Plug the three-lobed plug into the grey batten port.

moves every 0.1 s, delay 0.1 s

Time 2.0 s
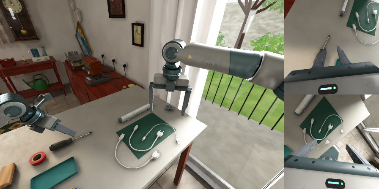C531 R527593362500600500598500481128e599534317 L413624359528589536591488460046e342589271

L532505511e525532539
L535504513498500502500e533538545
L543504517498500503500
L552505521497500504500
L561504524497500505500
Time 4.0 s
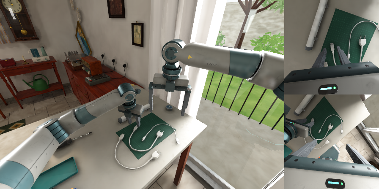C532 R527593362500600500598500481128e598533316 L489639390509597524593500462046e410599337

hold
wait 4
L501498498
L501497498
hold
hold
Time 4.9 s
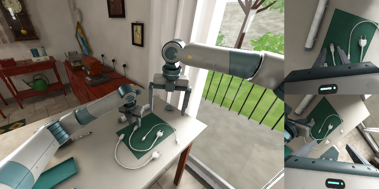C532 R527593362500600500598500480128e598533316 L489640390510597524593500462046e410600337

hold
L500500499
L500505499
L500511498
L501515498500501500500
L501517499
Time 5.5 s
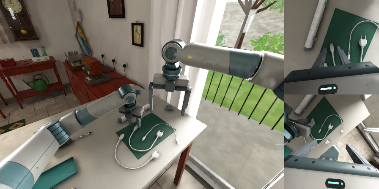C532 R527593362500600500598500481128e598533316 L489641390510597524593500462046e410601337

L501515499
L501512499
hold
hold
hold
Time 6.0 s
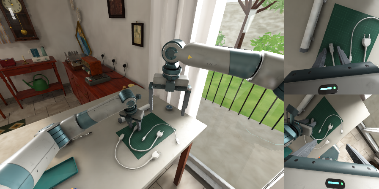C532 R527593362500600500598500481128e598533316 L489647390510597524592500461046e410604336

L500499499500500500460
L500499499500500500460
L500499499500500500472
hold
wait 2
L498490498500501500500
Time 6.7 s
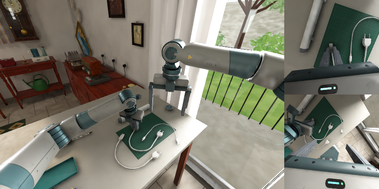C532 R527593362500600500598500481128e598533316 L489647390510597524592500461016e410604335

L496479497500502500500
L491464495501504500500
L485456492500506500500
L474460487500512500500
L464470483500517500500
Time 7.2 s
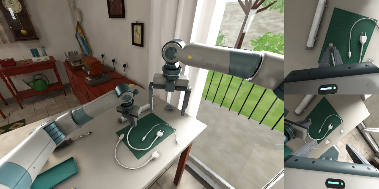C532 R527593362500600500598500481128e598533316 L486637389511596524590500457016e407600336

L455484479500522500500
L449492480499523500500
L448498490499521500500
L449502504499517500500
L454507521500511501500
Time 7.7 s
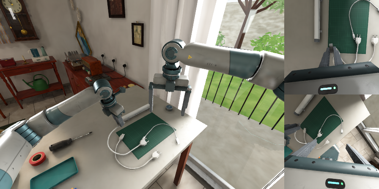C532 R527593362500600500598500481128e598533317 L467631383518596519574500433016e388595329

L460513532500507501500
L470523532501505501500
L480531526501505500500
L490533519501505500500
L496529514501504500500
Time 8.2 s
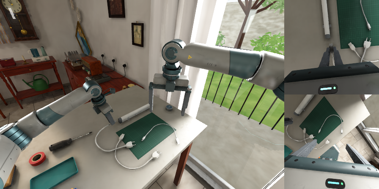C532 R527593362500600500598500481128e598534316 L454640394520597517566500425016e381594325

L503520511
L507511509
hold
L505500502
hold
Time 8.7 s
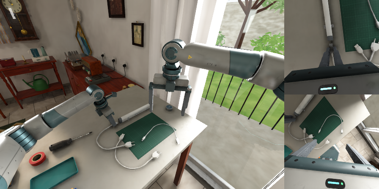C532 R527593362500600500598500481128e598533316 L455647398520597517564500423016e384597325

hold
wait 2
L501499500
L503498501
L505498502500501500500
L506498503
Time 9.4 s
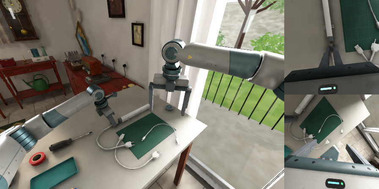C532 R527593362500600500598500480128e598533316 L455647399520596517564500423016e384597325

L506499503
L506499503
L506499503
L506498504
L506498504
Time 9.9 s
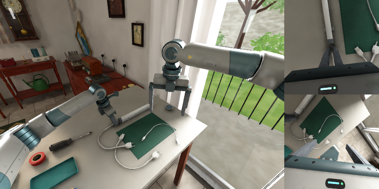C532 R527593362500600500598500481128e598534316 L457647400520597516563500423016e387597327

L506498505
L506498505
L508498506e506497505
L509498507e506497505
L509498508e507499505
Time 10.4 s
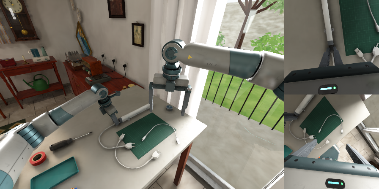C531 R527592362500600500598500480128e599534317 L459647402520597515563499422016e389597329

L509498508
R501499499 L507498506502499499500
hold
hold
R501500500
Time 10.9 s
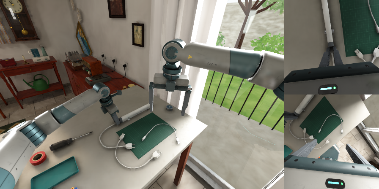C531 R527592362500600500598500480128e599534317 L460647403519597514563499423016e391596331

hold
L507498505
L505498503
L502498501
L501498500
R502499499 L500498499
hold
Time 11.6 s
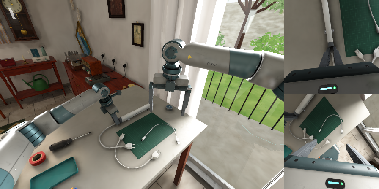C532 R527592362500600500598500480128e598534317 L459647402519597515564500423016e390596330

hold
R500499498
hold
hold
hold
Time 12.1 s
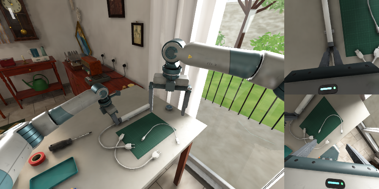C532 R527592362500600500598500481128e598533316 L459647402520597516564500423016e389596329

L499498499501500500524
L500498499
hold
hold
L502498499
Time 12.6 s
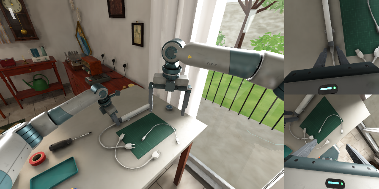C532 R527592362500600500598500481128e598533316 L459646402520597517564500423040e388596328

L500491498
R501499499 L498481497
L494467494
L491456491
L487450487
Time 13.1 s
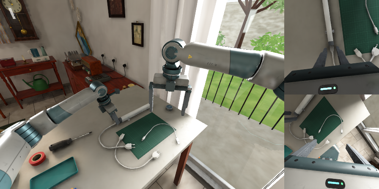C532 R527592362500600500598500480128e598533316 L458642401520596517564501423040e387594329

L484450485
L484455484
L485459486
L488467488
L490473491
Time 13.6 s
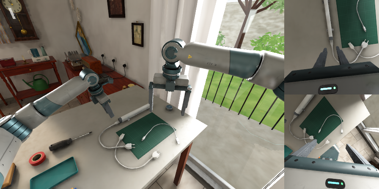C532 R527592362500600500598500480128e598533316 L452623396520596518564501423040e381587328

L494483493
L497490496
hold
hold
hold
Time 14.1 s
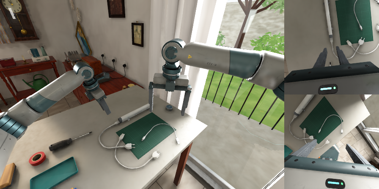C532 R527592362500600500598500481128e598533316 L449616394520596517564500423040e379583327

hold
hold
hold
hold
hold
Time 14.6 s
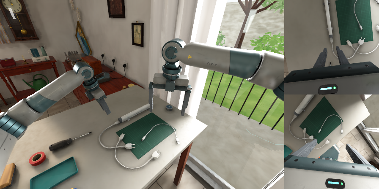C532 R527592362500600500598500481128e598533316 L449616394520597517564500423040e379583327

hold
hold
hold
hold
hold
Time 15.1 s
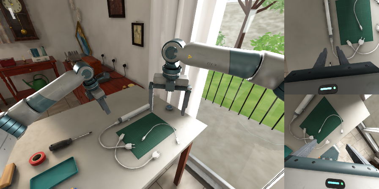C532 R527592362500600500598500481128e598533316 L449616394520597517564500423040e379583327

done
